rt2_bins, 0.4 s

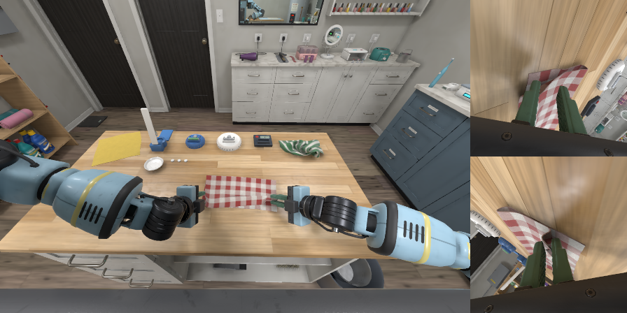R 456 -139 875, 55 56 -62, -75 0 -67, 10. L 452 117 888, 66 -21 -72, 73 0 68, 23. Base. Head 0 45. Camera 150 0 1395, 71 0 -71, 0 -100 0

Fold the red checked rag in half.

0 122 127 132 128 130 128 193 121 129 134 128 133 128 200 128 128 128 128 128
